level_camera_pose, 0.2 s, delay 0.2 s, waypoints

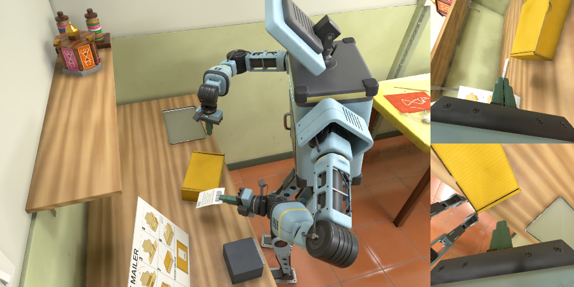R -29 923 1089, 0 100 0, -92 0 40, 0. L 26 941 725, -88 25 40, 27 96 -2, 0. Base. Camera 1095, 0 67 74, 100 0 0
R493731522500600500408500540000 L507735431412525540527596498000 B500500500

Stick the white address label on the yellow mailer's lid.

R493731522500600499408500539000 L502735454411525539526596498000
